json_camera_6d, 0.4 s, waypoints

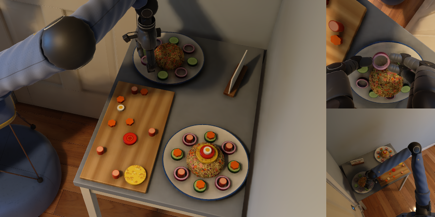R -59 -177 1550, -2 59 81, -26 -78 57, 37, tips 0 -31 158, 15 28 159, -15 29 160. Base. Camera 1181, 2 -60 -80
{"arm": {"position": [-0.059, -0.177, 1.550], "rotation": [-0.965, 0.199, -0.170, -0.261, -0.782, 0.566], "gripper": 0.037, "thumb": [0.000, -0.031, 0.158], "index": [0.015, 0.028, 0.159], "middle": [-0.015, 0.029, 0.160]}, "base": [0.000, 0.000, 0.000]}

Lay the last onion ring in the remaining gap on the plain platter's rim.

{"arm": {"position": [-0.059, -0.172, 1.556], "rotation": [-0.965, 0.201, -0.169, -0.262, -0.787, 0.559], "gripper": 0.023, "thumb": [0.000, -0.029, 0.157], "index": [0.015, 0.027, 0.159], "middle": [-0.015, 0.026, 0.159]}, "base": [0.000, 0.000, 0.001]}
